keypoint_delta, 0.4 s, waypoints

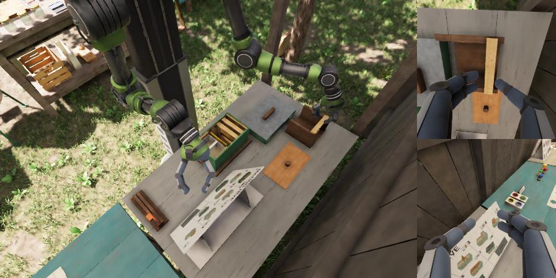R -85 684 260, -3 58 -82, -100 0 3, 37, tips 0 -28 145, 12 27 147, -12 27 147. L 486 927 688, -4 100 4, 68 6 -73, 29, tips 0 24 145, 12 -22 146, -12 -22 146. Base. Camera 1090, -5 84 54, 100 6 0

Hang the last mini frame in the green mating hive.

R499500500496500501505500501t500500500i500500500m500500500 L508546501500500505503501496t500500500i500500500m500500500 B500500500
